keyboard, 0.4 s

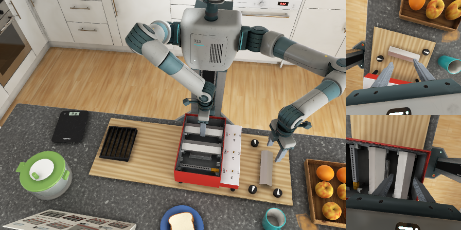R 92 1124 783, 0 100 0, 18 0 98, 72. L 392 1097 621, 0 100 0, 20 0 -98, 72. Base. Camera 2193, -4 79 61, 100 5 0

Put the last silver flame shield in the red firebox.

R> a67 r51 L> f30 w1 q29
